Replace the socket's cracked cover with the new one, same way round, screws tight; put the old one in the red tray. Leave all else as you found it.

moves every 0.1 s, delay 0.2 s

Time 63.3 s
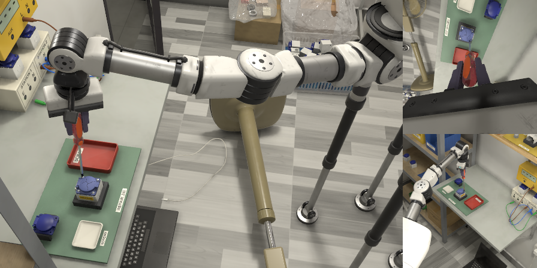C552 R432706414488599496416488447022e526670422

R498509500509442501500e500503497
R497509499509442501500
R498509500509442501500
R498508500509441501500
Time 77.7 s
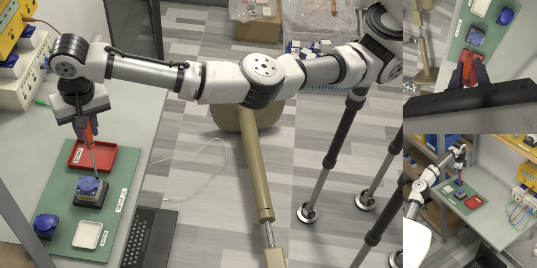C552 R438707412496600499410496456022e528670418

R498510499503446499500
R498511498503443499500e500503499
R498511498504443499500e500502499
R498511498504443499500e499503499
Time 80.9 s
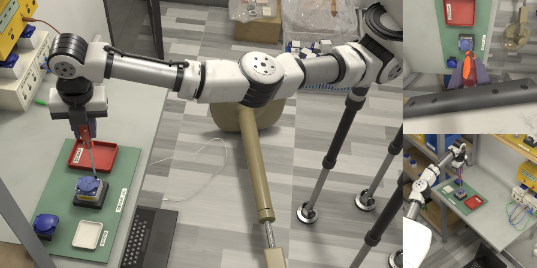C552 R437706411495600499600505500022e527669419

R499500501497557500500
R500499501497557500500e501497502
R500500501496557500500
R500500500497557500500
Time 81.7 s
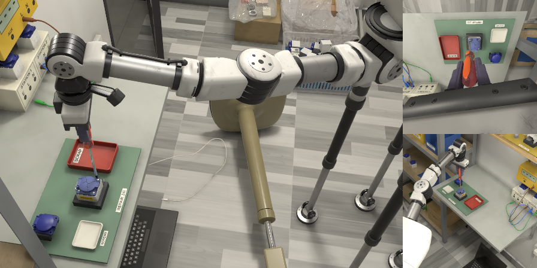C552 R437706412496600499485498401022e526670421

R501499500497557500500
R501499501497557500500
R502500501497557500500
R502500499497557500500
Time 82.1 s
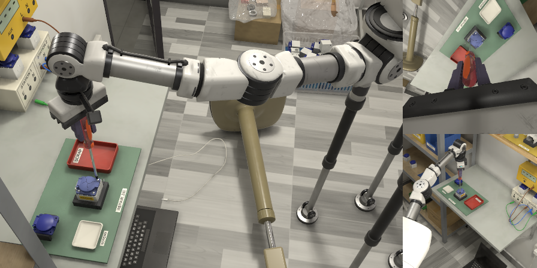C552 R437706412496600499424496435022e527669420

R501500499497557500500e502498498
R500500500498557500500
R501499500497557501500
R501500499497554501500
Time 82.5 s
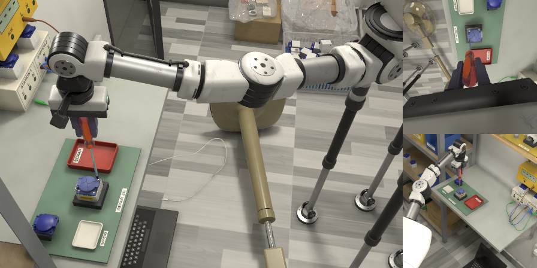C552 R438706412497600498402497521022e527669419

R501500499498535500500
hold
R500500501500502500500
hold
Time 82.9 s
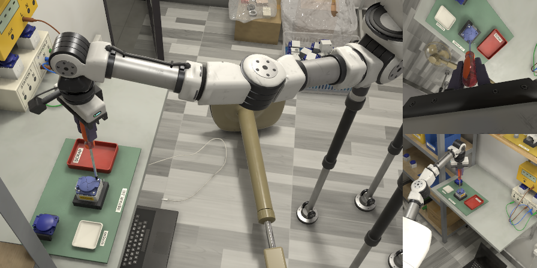C552 R438706412496600498431498572022e528670418

hold
hold
R499501501
R499504500
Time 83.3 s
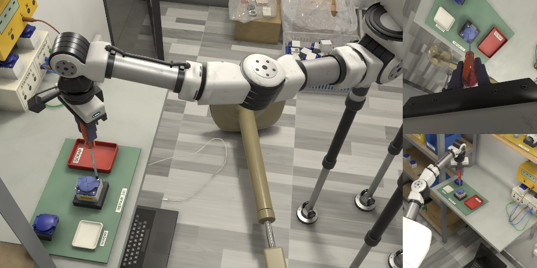C552 R438706412496600499432498574022e528670418

R500506500
R500506499
R499508500500497500500
R499508500501478500500e499501498
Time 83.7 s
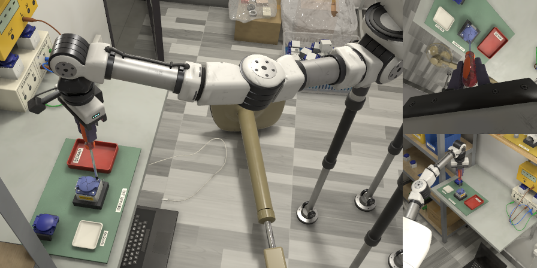C552 R438707412496600498432498573022e528671417

R498508500502457499500e501501501
R498508500503445499500e500502501
R498508500503442499500e499503501
R498508500503441499500e500503501
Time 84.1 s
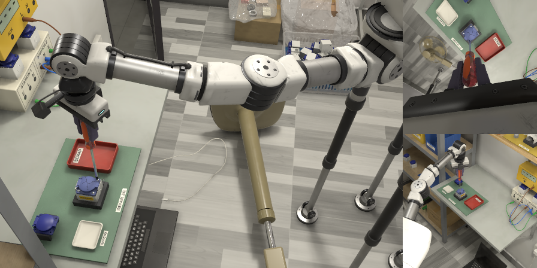C552 R438707412496600499409497542022e528670418

R498508499504441499500
R498508499504442499500
R498508499504442499500
R498508500503441499500
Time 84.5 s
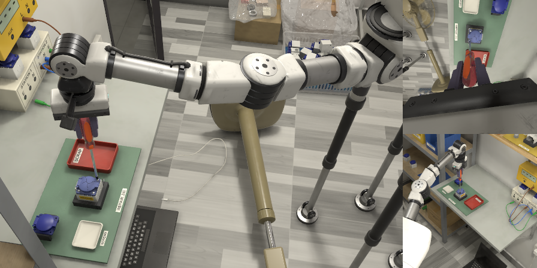C552 R438707412496600499404495473022e528670418

R498508500503441499500e502502499
R499508499504441500500e501501496
R499508499504441500500e501502496
R499508499504441499500e500504499
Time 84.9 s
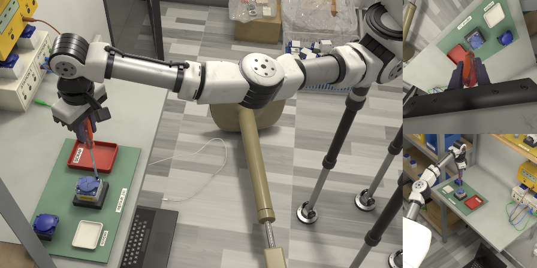C552 R437707412496600498454496411022e527670419

R498508500504442499500e500503499
R499508499504442500500
R499508499504442500500
R499508499504441500500
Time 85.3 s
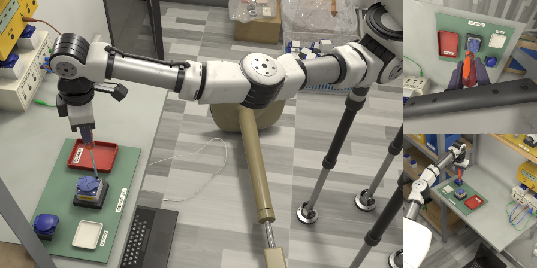C552 R437707412495600498533500405022e528670418

R498508500504441500500
R498508500504441500500e499502499
R498508500504442500500e500501499
R498508500504442500500e501502498
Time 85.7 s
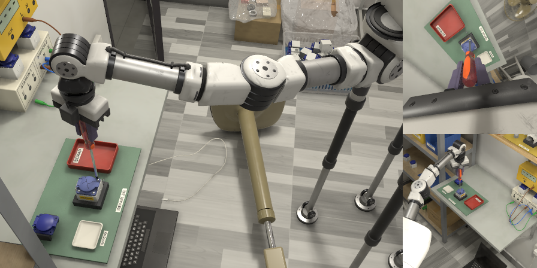C552 R438707412495600498595504468022e528670418

R498508500504441500500e500503498
R498508500504441500500e500504498
R498508500504445500500e501504498
R498508500502464501500
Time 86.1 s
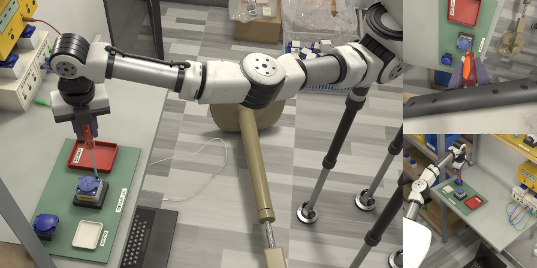C552 R438707412496600498592505538022e528670418

R497508500501485501500
hold
hold
R497504500
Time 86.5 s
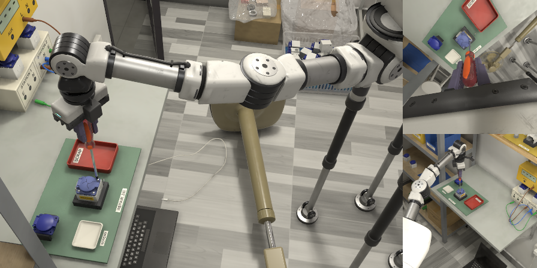C552 R438707412496600498562504579022e528670418

R498500500
R498497500
R499495500500503501500
R499495500499522501500
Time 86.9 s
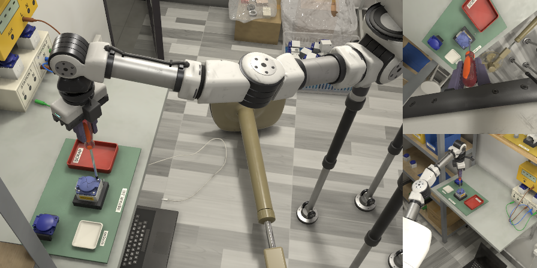C552 R438706412496600498561504579022e527670419

R499498499498543500500
R499500499497554500500
R499501500497557500500
R499500500497557500500e500497502
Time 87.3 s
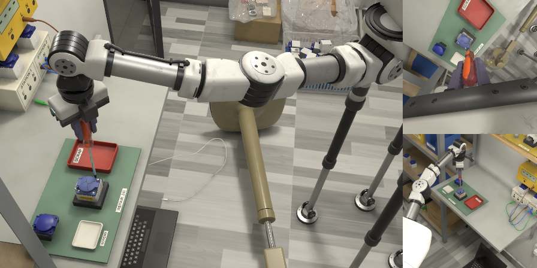C552 R437705411495600498582505557022e527669419

R499499501497557500500
R499499501497557500500
R500501501497557500500
R500500501497557500500
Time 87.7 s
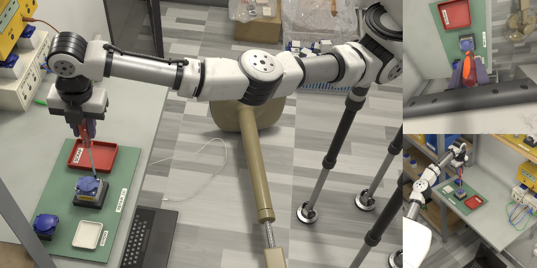C552 R437705411495600498598504480022e527669420

R500500500497557500500
R500500501497557500500e500497502
R500500501497557500500
R501499500497557500500
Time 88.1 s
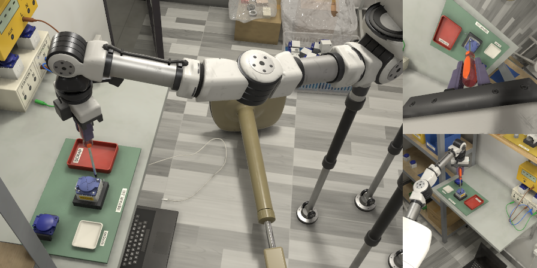C552 R437705412496600499553502415022e527670421

R501500501497557500500
R501500501497557501500
R501500500497557501500
R501500500497557500500e501498500
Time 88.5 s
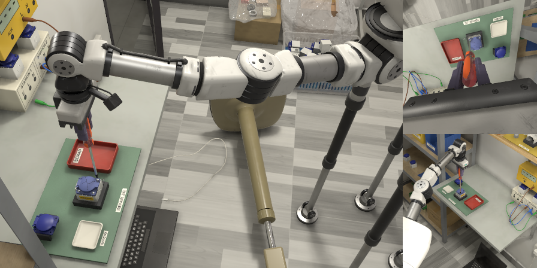C552 R437705412496600499465498406022e527669420

R500499501497557500500
R500499501497557500500
R501500500497557500500
R501500499497557501500
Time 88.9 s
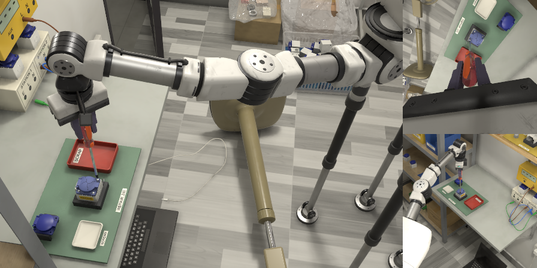C552 R437705412496600499408496461022e527669421

R501500498497557501500e504498494
R501500499497557500500
R501499500497554500500
R501500500498535500500
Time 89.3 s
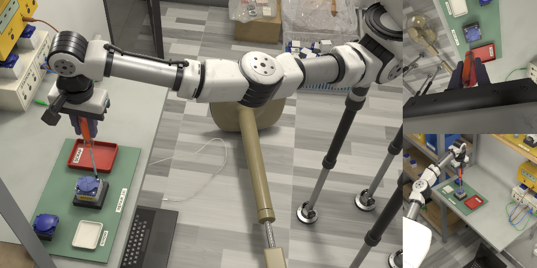C552 R438705412496600499408497540022e527669419

hold
R500500500500502500500
hold
hold
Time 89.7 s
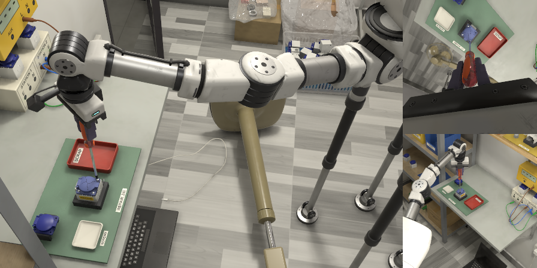C552 R438705412496600498432499573022e528669419

hold
R500501501
R500504501
R500506500
R500507499
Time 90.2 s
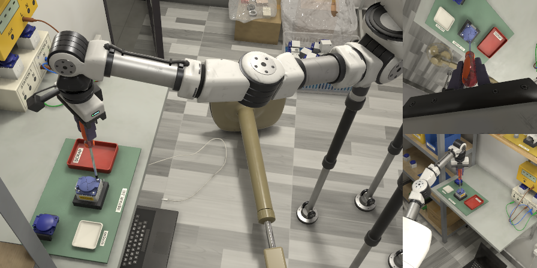C552 R438705412496600498432499573022e527669419

R499510499500497500500
R499510499501478500500
R498510500502457499500
R498508500504445499500e499501501
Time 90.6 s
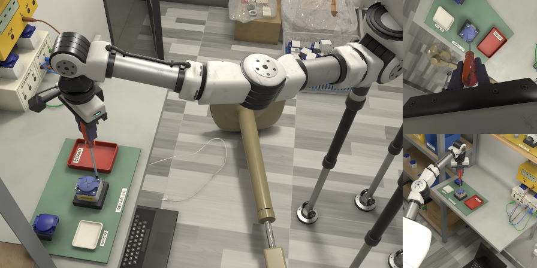C552 R438706412496600498431498573022e528670418

R498508500504442499500e500501501
R498508500504441500500e500502498
R498508500504441499500e499503501
R498508500504441499500
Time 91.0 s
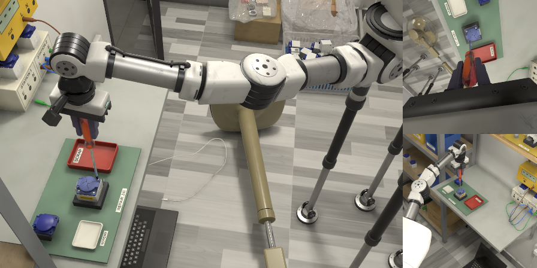C552 R438707412496600499401496514022e528670418

R498508500504442499500
R498508500504442499500
R498508499504441499500
R499508499504441500500e500502497
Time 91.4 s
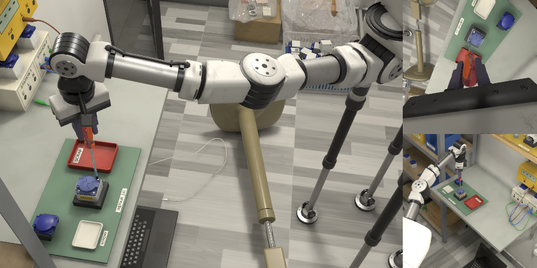C552 R437706412495600498429496430022e527670418

R499508500504441500500e501501496
R499508500504441500500e501501496
R498508500504441499500
R499508499505442500500
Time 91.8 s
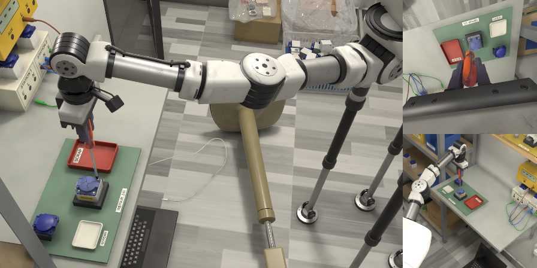C552 R437706412495600498493498400022e528670418

R499508500505442500500
R499508500505441500500
R498508501504441500500
R498508500504442500500e501502498
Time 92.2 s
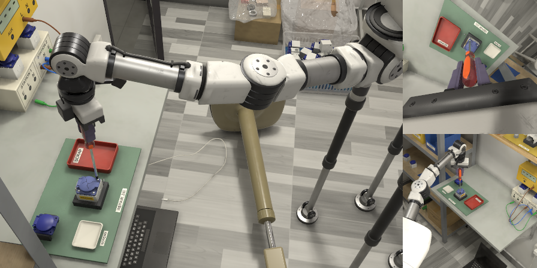C552 R438706412495600498567502426022e528670418

R498508500505442500500e501501498
R498508500505441500500e502502498
R498508501504441500500e502504498
R498508501504441500500e502504498
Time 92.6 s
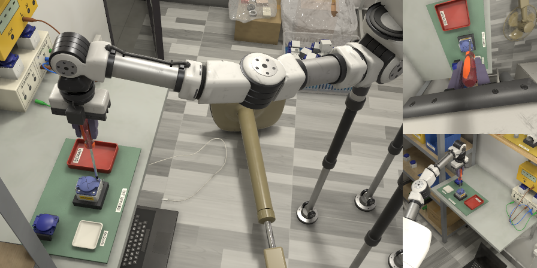C552 R438706412496600497600504498022e528670418

R498508500504445501500
R498508500503464501500
hold
hold
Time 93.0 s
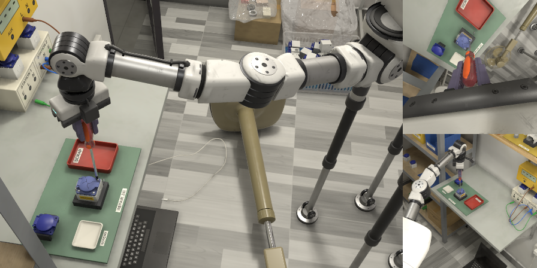C552 R438706412496600497571505570022e528670418

hold
R497504500
R498500500
R498497500
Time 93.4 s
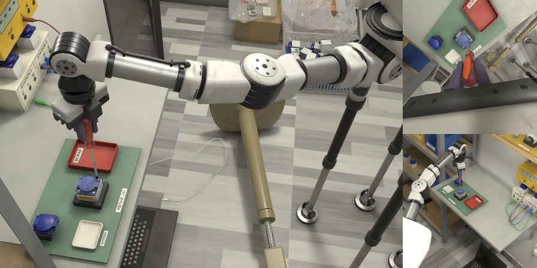C552 R438706412496600497562505579022e528670418

R499495500501503501500
R499495500500522501500
R499498499498543500500
R499500499497554500500
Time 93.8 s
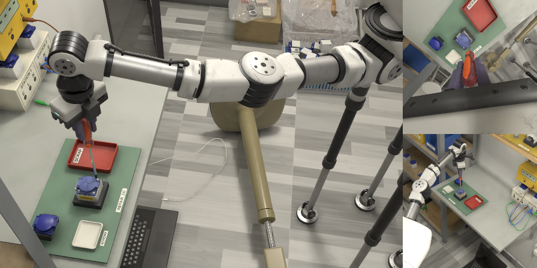C552 R437705412495600498570504571022e527669419

R499500500497556500500
R499499500497557500500e501497503
R499500501497557500500
R499499501497557500500
